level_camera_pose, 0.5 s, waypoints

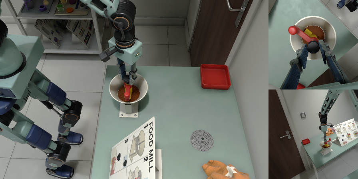R -38 701 553, 0 100 1, -79 0 61, 32. Camera 888, -2 82 58, 100 2 0
R490675388500600501421500561032

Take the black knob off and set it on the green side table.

R491675388500600500409500460000
